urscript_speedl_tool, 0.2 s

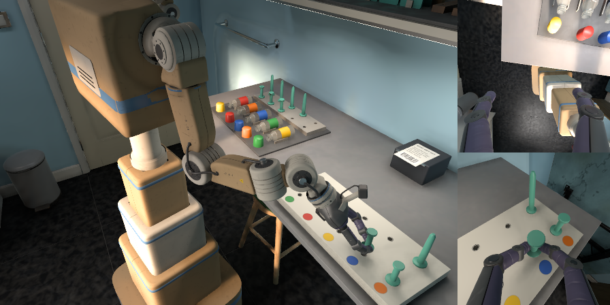R 294 599 486, 67 71 -23, -30 -3 -95, 11, tips 0 -13 146, 0 15 147. L -228 471 1252, 0 100 0, 62 0 -78, 126, tips 0 75 146, 0 -74 147. Base. Camera 671, -2 57 82, 100 4 0

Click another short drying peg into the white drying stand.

speedl(in_tool([-0.038, 0.002, 0.033, 0.00, 0.00, 0.00]), a=5) # right
rq_move(255) # right
set_thumb([0.000, 0.000, 0.000]) # right
set_index([0.000, 0.000, 0.000]) # right
speedl(in_tool([0.000, 0.000, 0.000, 0.00, 0.00, 0.00]), a=5) # left
rq_move(0) # left
set_thumb([0.000, 0.000, 0.000]) # left
set_index([0.000, 0.000, 0.000]) # left
set_base([0.000, 0.000, 0.00])
